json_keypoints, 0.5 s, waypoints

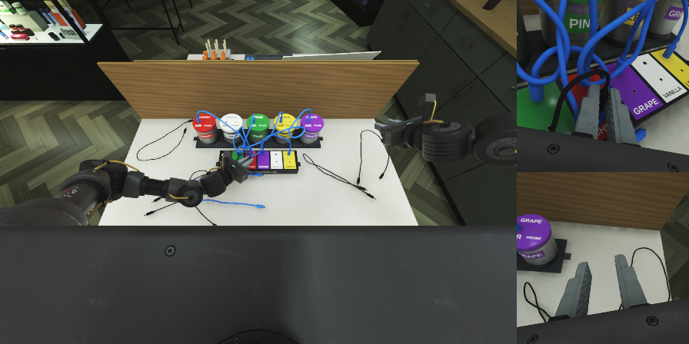R 514 -419 270, 80 0 -60, 19 -95 26, 28. L 497 41 70, 72 -55 -42, -61 -79 1, 9. Base. Head 0 63. Camera 109 0 708, 46 0 -89, 0 -100 0
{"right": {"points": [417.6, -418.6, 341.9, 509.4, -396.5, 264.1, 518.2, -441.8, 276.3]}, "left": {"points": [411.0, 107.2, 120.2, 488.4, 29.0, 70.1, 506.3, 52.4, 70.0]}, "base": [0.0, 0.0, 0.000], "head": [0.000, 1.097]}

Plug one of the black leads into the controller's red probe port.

{"right": {"points": [421.7, -418.7, 341.0, 513.2, -396.5, 262.9, 522.1, -441.8, 275.1]}, "left": {"points": [413.4, 105.6, 102.1, 491.2, 32.8, 46.0, 503.5, 48.7, 46.1]}}
